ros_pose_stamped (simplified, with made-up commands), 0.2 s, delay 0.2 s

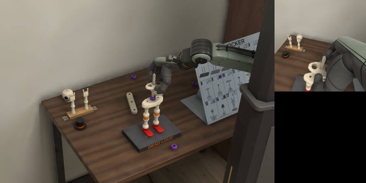R 229 301 229, -6 40 -91, 100 10 -3, 19, tips 22 29 129, 23 82 130, 8 53 80, -13 50 70. Base. Camera -1049 776 1216, 76 -25 -60, -28 -96 3
pose: {position: {x: 0.2295, y: 0.3008, z: 0.2285}, orientation: {x: -0.660, y: -0.722, z: -0.131, w: 0.162}}
gripper: {position: 0.0186}
thumb: {thumb_x: 0.0224, thumb_y: 0.0295, thumb_z: 0.1288}
index: {index_x: 0.0231, index_y: 0.0817, index_z: 0.1301}
middle: {middle_x: 0.0079, middle_y: 0.0527, middle_z: 0.0795}
ring: {ring_x: -0.0134, ring_y: 0.0501, ring_z: 0.0703}
base: {forward: 0.0000, left: 0.0000, turn_left: 0.000}

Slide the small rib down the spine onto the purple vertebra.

pose: {position: {x: 0.2302, y: 0.3008, z: 0.1865}, orientation: {x: -0.660, y: -0.721, z: -0.133, w: 0.163}}
gripper: {position: 0.0150}
thumb: {thumb_x: 0.0222, thumb_y: 0.0312, thumb_z: 0.1281}
index: {index_x: 0.0232, index_y: 0.0787, index_z: 0.1294}
middle: {middle_x: 0.0079, middle_y: 0.0527, middle_z: 0.0802}
ring: {ring_x: -0.0134, ring_y: 0.0497, ring_z: 0.0705}
base: {forward: 0.0001, left: 0.0000, turn_left: 0.000}
